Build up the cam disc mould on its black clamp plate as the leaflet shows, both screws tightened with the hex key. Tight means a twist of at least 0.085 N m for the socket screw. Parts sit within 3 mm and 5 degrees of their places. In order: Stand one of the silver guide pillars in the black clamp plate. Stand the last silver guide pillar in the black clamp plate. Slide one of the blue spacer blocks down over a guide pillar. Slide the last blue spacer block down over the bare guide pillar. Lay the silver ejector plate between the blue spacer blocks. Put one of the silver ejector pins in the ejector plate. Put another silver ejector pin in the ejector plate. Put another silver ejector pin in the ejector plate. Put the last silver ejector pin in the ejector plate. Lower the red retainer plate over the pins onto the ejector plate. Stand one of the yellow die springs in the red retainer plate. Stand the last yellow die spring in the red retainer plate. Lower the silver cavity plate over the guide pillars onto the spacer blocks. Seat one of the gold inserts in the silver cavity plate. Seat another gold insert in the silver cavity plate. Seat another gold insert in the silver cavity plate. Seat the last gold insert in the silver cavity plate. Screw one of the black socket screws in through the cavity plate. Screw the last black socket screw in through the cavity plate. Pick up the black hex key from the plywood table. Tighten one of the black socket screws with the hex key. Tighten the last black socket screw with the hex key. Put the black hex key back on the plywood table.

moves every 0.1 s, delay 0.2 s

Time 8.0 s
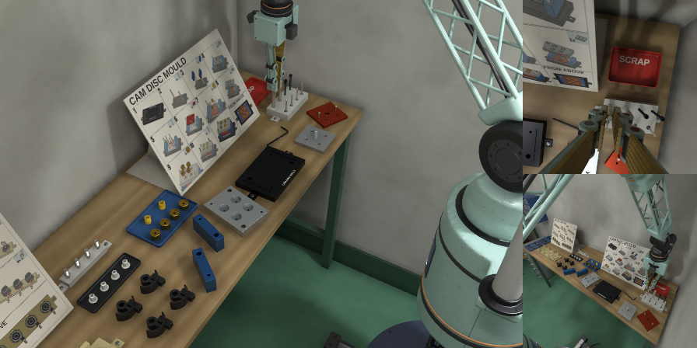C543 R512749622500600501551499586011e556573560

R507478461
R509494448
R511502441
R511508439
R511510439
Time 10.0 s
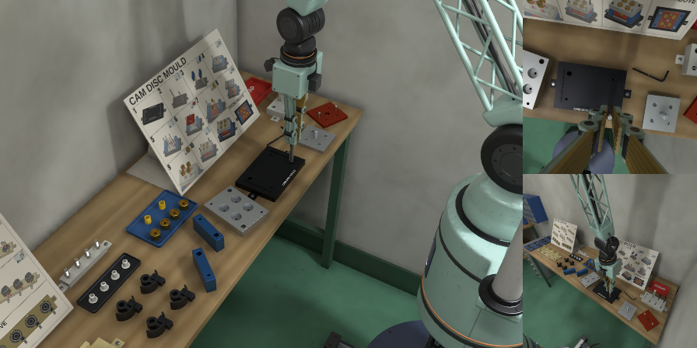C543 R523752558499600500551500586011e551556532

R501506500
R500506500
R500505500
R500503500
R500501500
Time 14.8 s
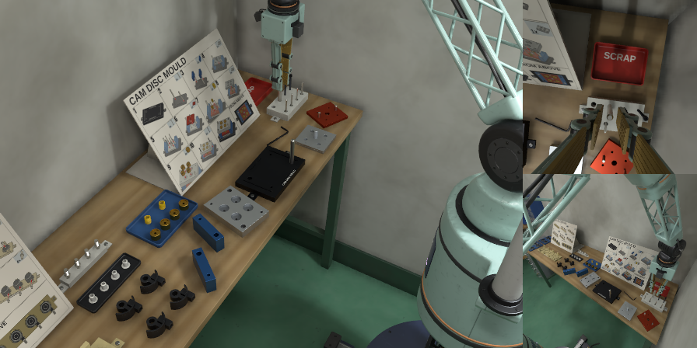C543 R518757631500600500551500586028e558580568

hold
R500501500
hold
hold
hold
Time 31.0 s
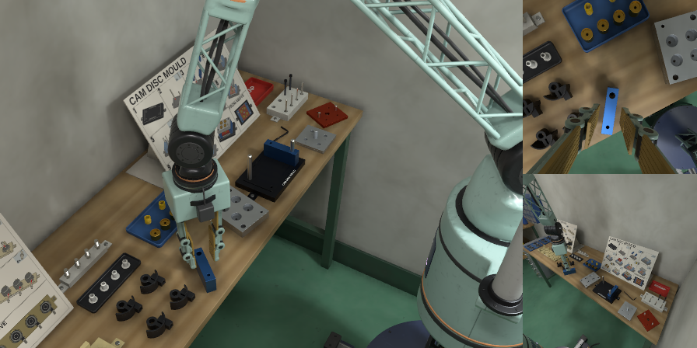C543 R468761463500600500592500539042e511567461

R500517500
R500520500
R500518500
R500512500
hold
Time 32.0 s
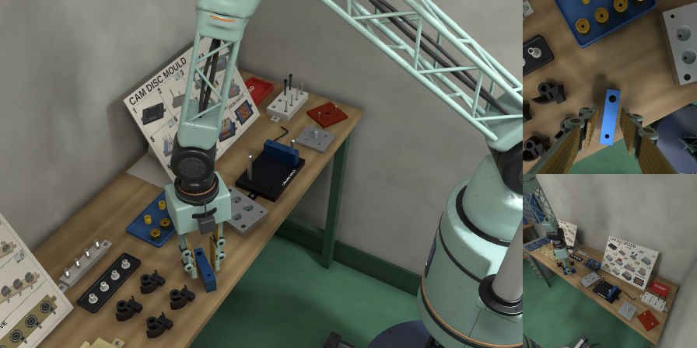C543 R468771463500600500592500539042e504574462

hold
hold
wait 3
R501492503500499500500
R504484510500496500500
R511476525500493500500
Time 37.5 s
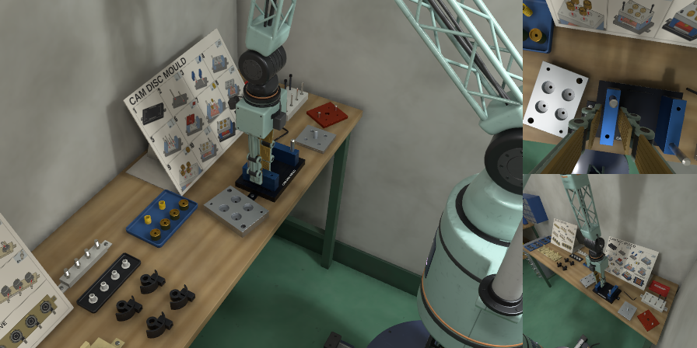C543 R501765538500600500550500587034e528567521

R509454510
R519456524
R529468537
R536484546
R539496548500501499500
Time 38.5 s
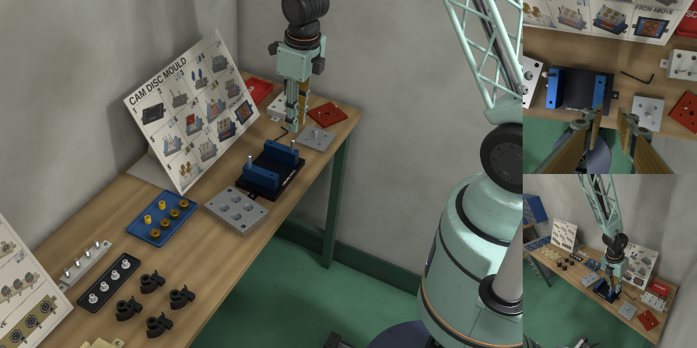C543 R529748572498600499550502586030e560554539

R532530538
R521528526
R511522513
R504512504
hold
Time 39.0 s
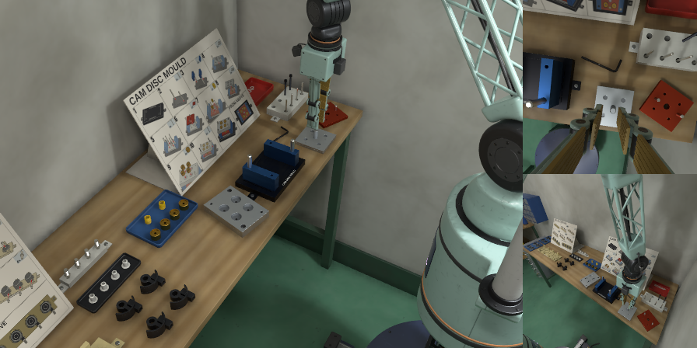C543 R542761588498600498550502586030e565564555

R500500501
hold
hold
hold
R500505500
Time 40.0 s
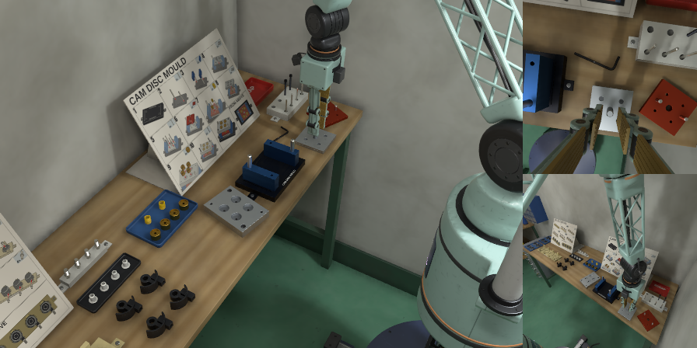C543 R543768588500600500551500586030e562569559

hold
hold
hold
R499500500500500500477
R499501500
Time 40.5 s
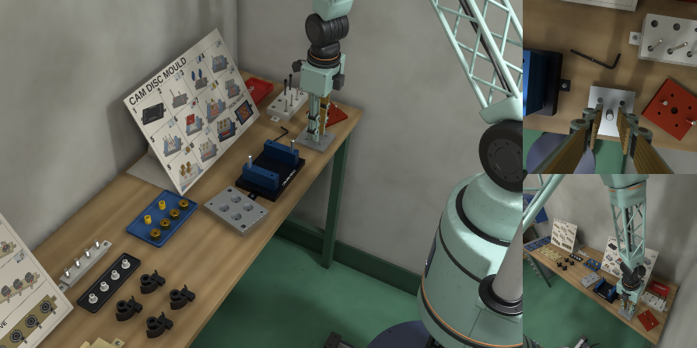C543 R543772588500600500551500586030e560573563

R500501500
hold
hold
hold
hold
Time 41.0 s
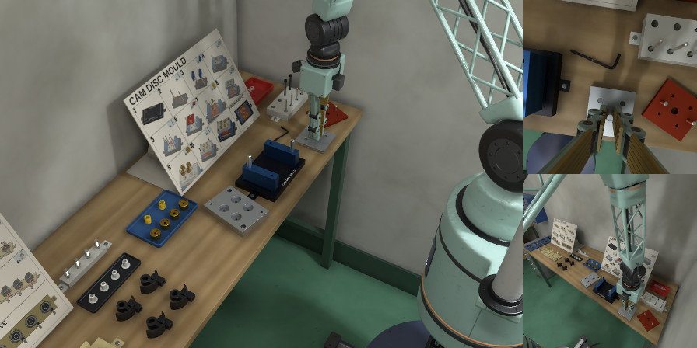C543 R543772588500600500551500586013e560574563

hold
R500492499
R498481498
R494465493
R488453487
R482448479
R477450473
R472455468
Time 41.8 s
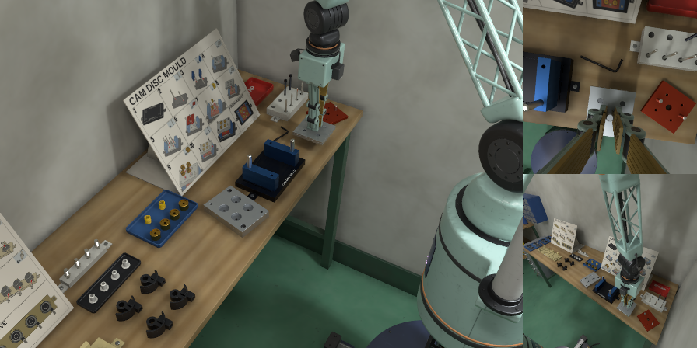C543 R539756584499600501551500586013e564559548

R469459465
R466467461
R464475459
R463491458
R464508460
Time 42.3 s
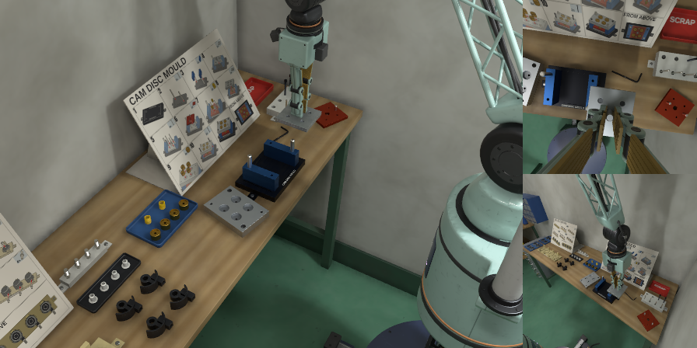C543 R524735567500600502551498586013e562546524

R471531468
R481545478
R491546489
R497536495
R500521499
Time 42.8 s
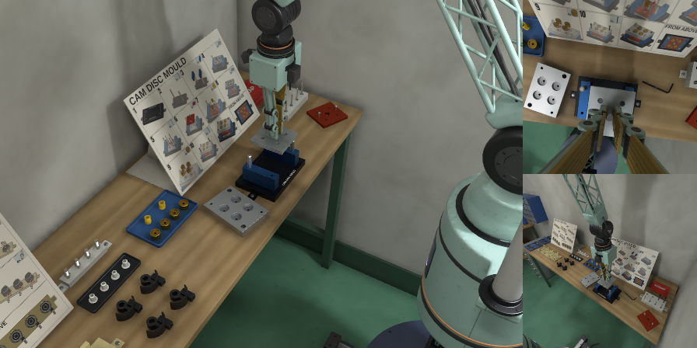C543 R509747551501600501550499586013e544555523

R500511500
R500503499
hold
hold
hold
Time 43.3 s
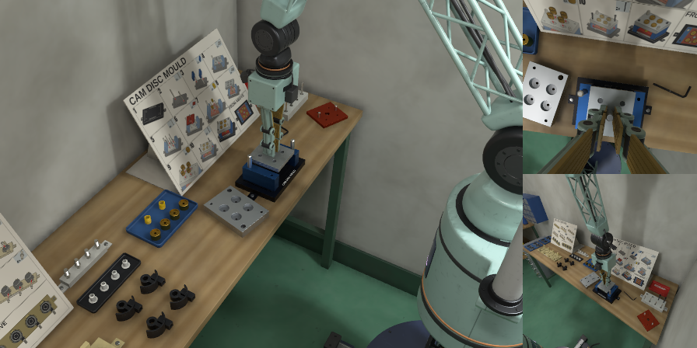C543 R509756550499600500551500586013e540560526

R500502501
R501505501
R500506500
R500504500
hold
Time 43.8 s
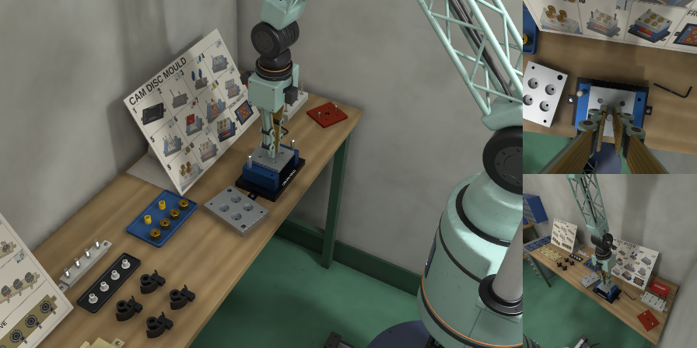C543 R509757550500600500550500586013e539561527

hold
hold
R500506500
R500514500
R500520500
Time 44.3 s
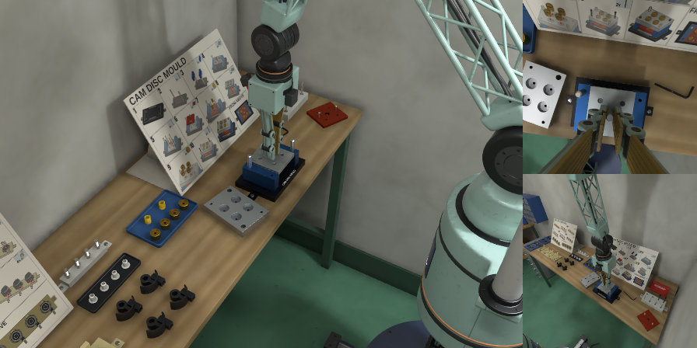C543 R509758550500600500551500586013e538562528

R500520499
R500514500
R500508500
hold
hold
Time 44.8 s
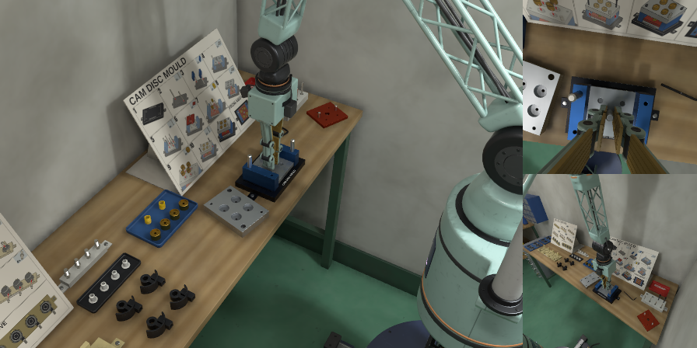C543 R509768550500600500551500586013e533569532

R500501500500500500511
R500500500
hold
hold
R500499500
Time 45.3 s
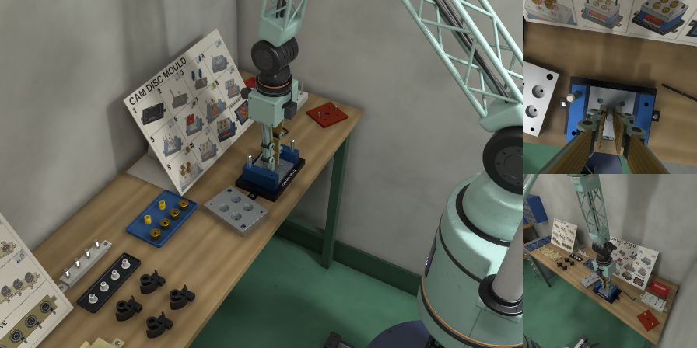C543 R509768550499600500551500586024e533569532

R500492500
R500482501500500500494
R502468507
R503460516
R506464532
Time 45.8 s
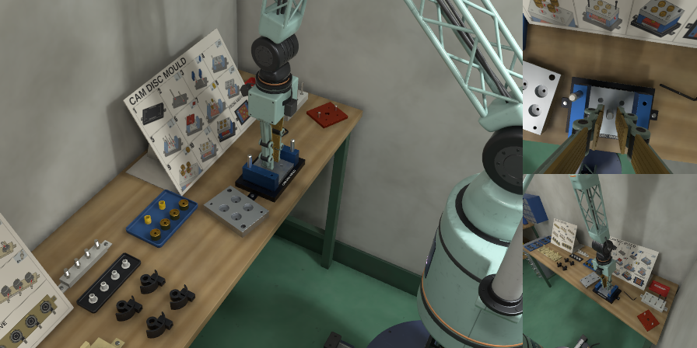C543 R509763551499600500550500586019e538563529

R508475548
R511487559
R512494561500500499500
R511500561
R511504561
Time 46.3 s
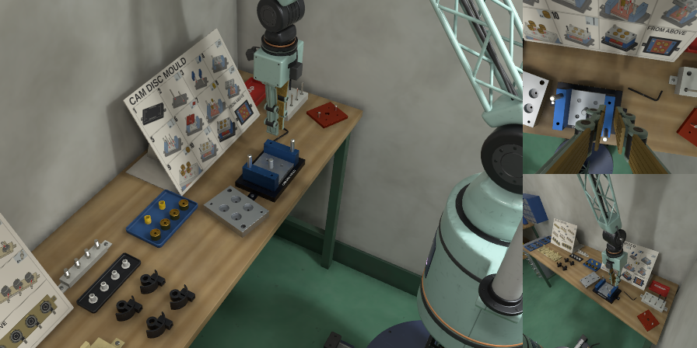C543 R513748572499600499550501586018e552559538

R512507561
R512510561
R511512557
R509513551
R507513535
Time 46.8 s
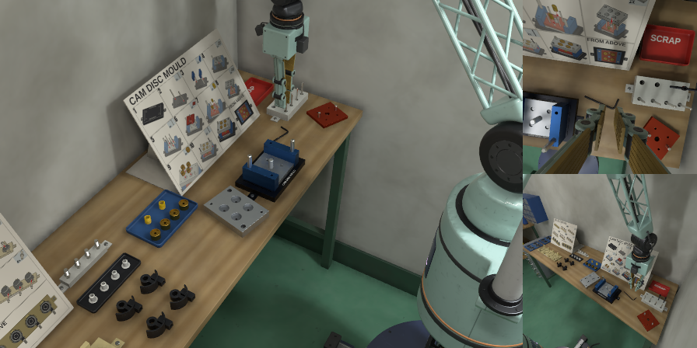C543 R519750601500600498550502586018e557566552

R504511520
R501507507
hold
hold
R500500500
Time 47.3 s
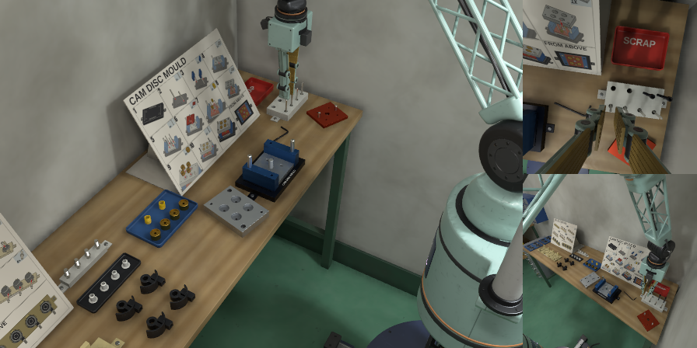C543 R522756617500600499551501586018e559574562

R500502500
R500509500
R500517500
R500521500
R500519500
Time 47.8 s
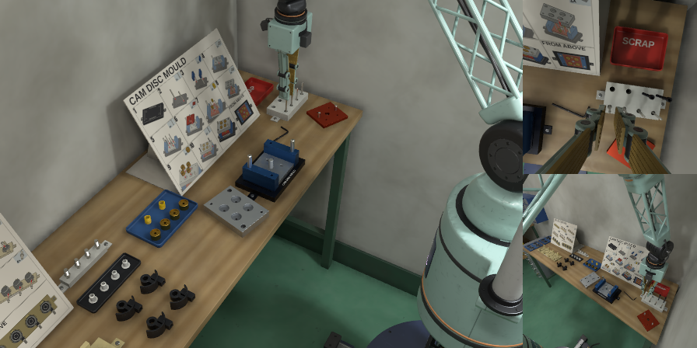C543 R522757617500600500550500586018e558574563

R500511500
hold
hold
R500499500500500500482
R500501500
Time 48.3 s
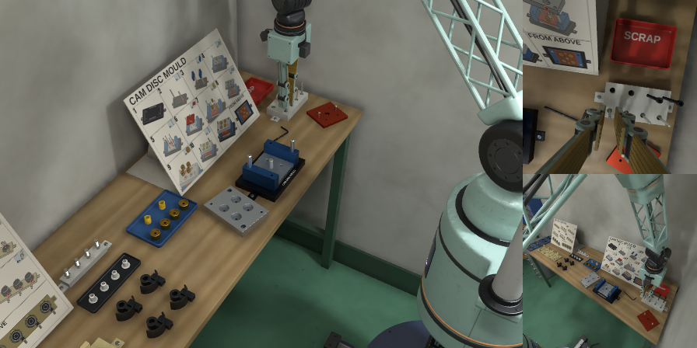C543 R522765617500600500550500586018e556579566

hold
hold
hold
hold
hold
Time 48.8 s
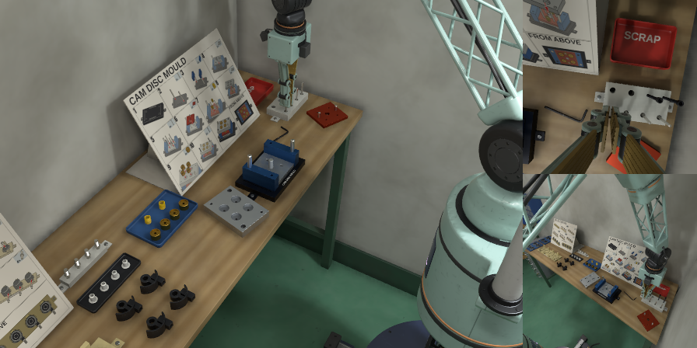C543 R522765617500600500550500586003e556579566

hold
R500490500
R500478498
R499462490
R497453479
R495455461
R493465448
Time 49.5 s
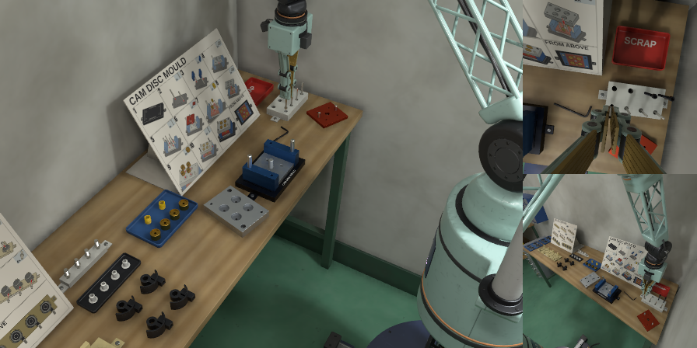C543 R521751613499600501551500586003e560569557

R491478439
R491485435
R491492434
R491497434
R491503433
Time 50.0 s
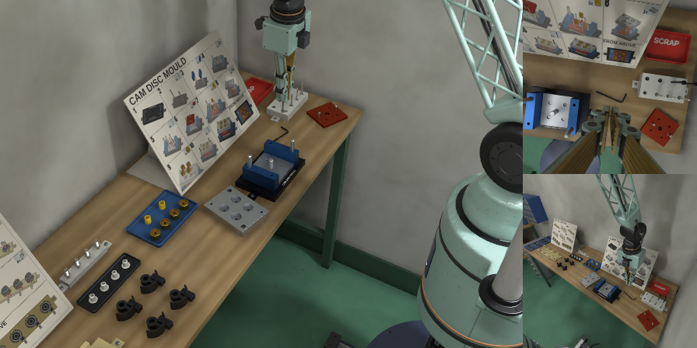C543 R516739582500600503551498586003e558553535

R491510434
R491520437
R492529443
R495535459
R498535477
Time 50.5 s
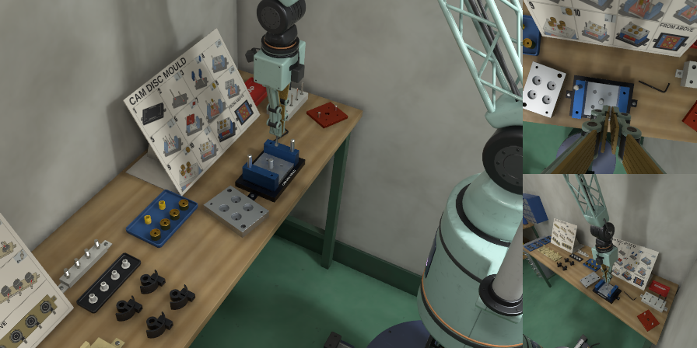C543 R511746549500600502551498586003e547552520

R500527491
R500515498
R500505500
hold
hold
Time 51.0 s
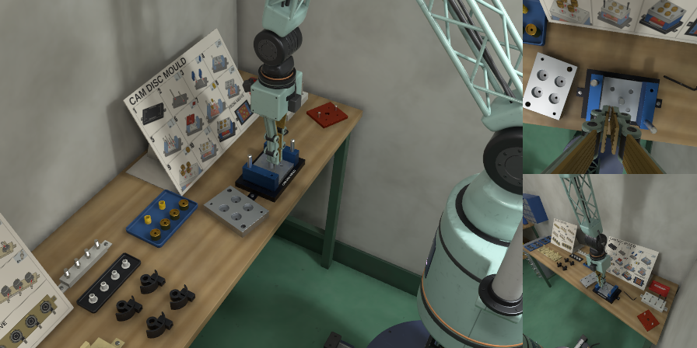C543 R511757543500600500550500586003e538559523

hold
R500503500
R500505500
R500505500
R500504500
hold
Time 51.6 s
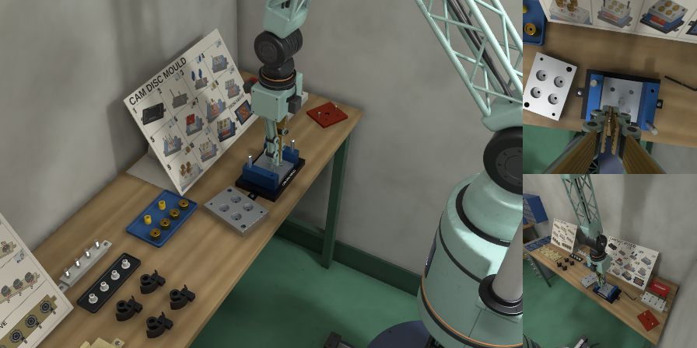C543 R511759543500600500550500586003e537561524

hold
hold
R500500500500500500510
R500501500500500500508
R500501500
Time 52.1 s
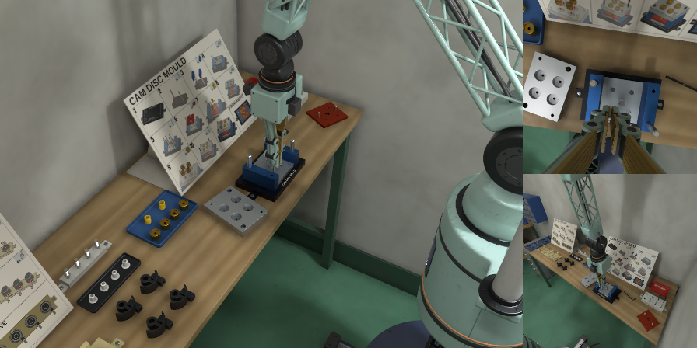C543 R511759543500600500550500586003e537561524

hold
hold
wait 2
R500491500
R500480501500500500504
R502464507
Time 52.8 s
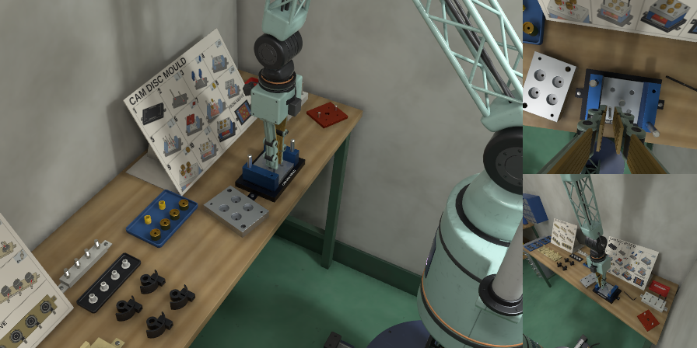C543 R511760543500600500550500586014e537561524

R503455517
R507459534
R509473550
R510489561
R511498563
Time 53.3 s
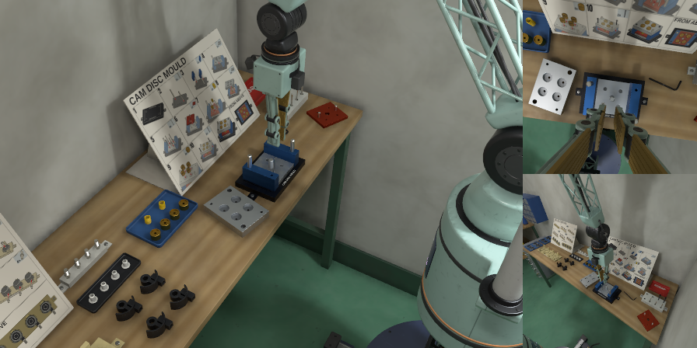C543 R513740553499600500550500586018e554549522

R512506564
R512511565
R512514564
R512516563
R512519562
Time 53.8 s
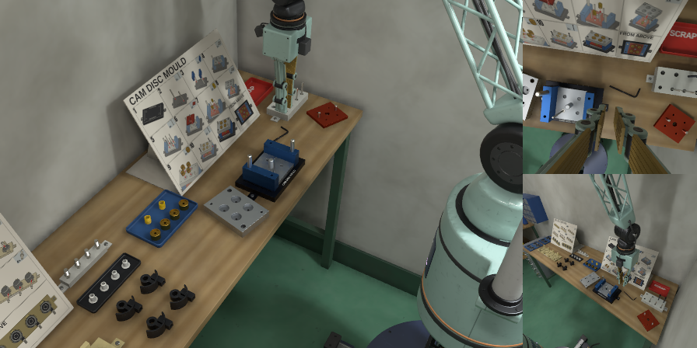C543 R519741585500600498550502586018e560557542

R512520562
R511522559
R510522552
R507519536503501500500
R504514521
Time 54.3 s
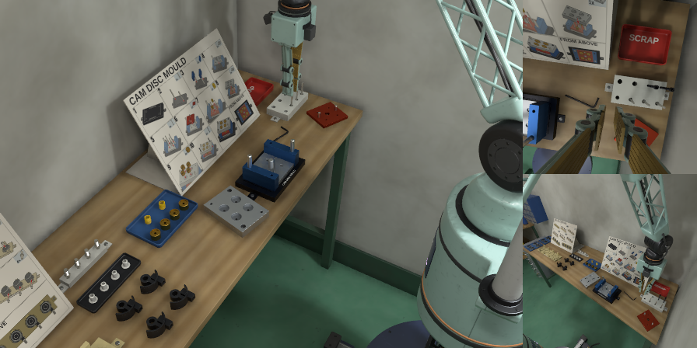C543 R525751617500600497550502586018e563572563

R502508508
R501504502
hold
hold
R500509501
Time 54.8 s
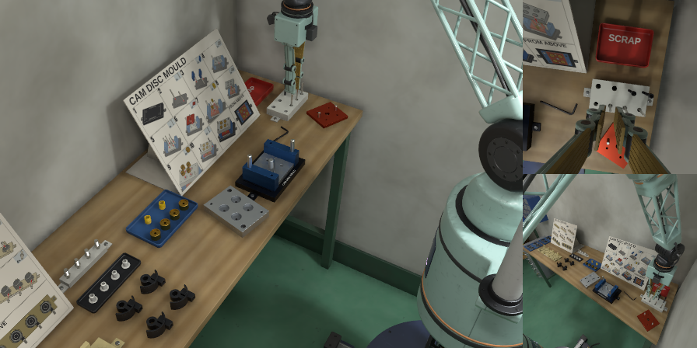C543 R527756624500600499551501586018e563576566

R500518501
R500522501
R500518500
R500510500
hold
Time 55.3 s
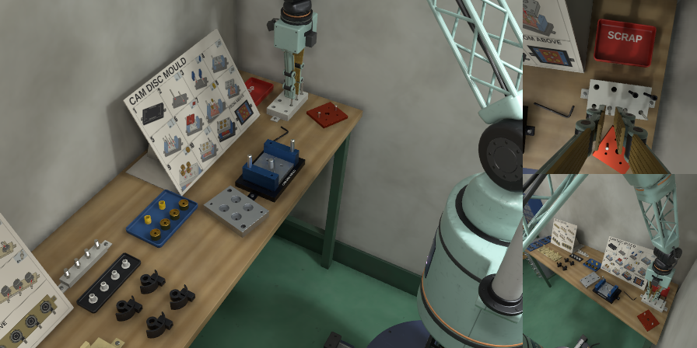C543 R527763625500600500551500586018e560580570

R500499500
R500500500501500500482
hold
R499500500500500500500
hold
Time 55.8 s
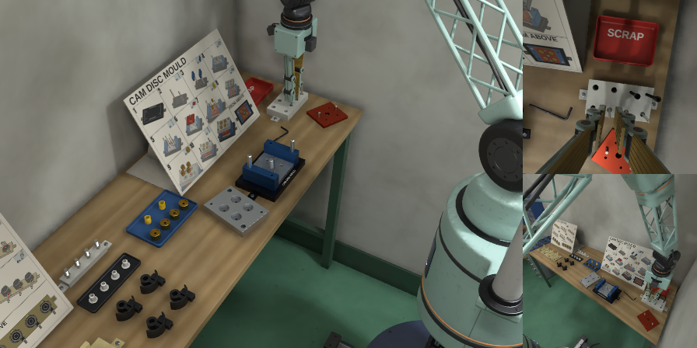C543 R527765625500600500551500586018e560581570

R500501500
hold
hold
hold
R500491500
R500480500
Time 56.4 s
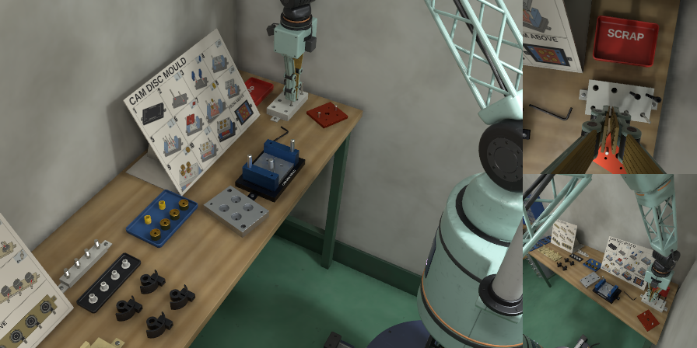C543 R526765625500600500551500586003e560581570

R500461498
R498451494
R494452479
R489465464
R483482450
